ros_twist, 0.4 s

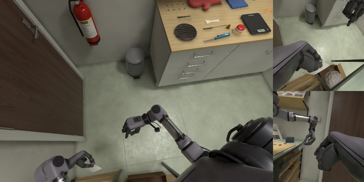R 264 -7 138, -17 73 -66, 54 63 55, 0, tips 21 44 81, 20 47 124, 5 43 74, -11 40 67, -27 38 60. L 260 233 115, -75 -22 -63, -63 53 57, 0, tips 15 -41 124, 21 -53 125, 5 -53 124, -12 -43 56, -28 -40 51. Base. Camera 205 -34 930, 29 -22 -93, -60 -80 0

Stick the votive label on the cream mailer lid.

right_twist: {linear: {x: 0.000, y: 0.000, z: 0.012}, angular: {x: 0.00, y: 0.00, z: 0.00}}
right_gripper: {position: 0.000}
right_thumb: {thumb_x: 0.000, thumb_y: 0.000, thumb_z: 0.000}
right_index: {index_x: 0.000, index_y: 0.000, index_z: 0.000}
right_middle: {middle_x: 0.000, middle_y: 0.000, middle_z: 0.000}
right_ring: {ring_x: 0.000, ring_y: 0.000, ring_z: 0.000}
right_little: {little_x: 0.000, little_y: 0.000, little_z: 0.000}
left_twist: {linear: {x: 0.001, y: 0.000, z: 0.013}, angular: {x: 0.00, y: 0.00, z: 0.00}}
left_gripper: {position: 0.000}
left_thumb: {thumb_x: 0.000, thumb_y: 0.000, thumb_z: 0.000}
left_index: {index_x: 0.000, index_y: 0.000, index_z: 0.000}
left_middle: {middle_x: 0.000, middle_y: 0.000, middle_z: 0.000}
left_ring: {ring_x: 0.000, ring_y: 0.000, ring_z: 0.000}
left_little: {little_x: 0.000, little_y: 0.000, little_z: 0.000}
cmd_vel: {linear: {x: 0.000, y: 0.000}, angular: {z: 0.000}}
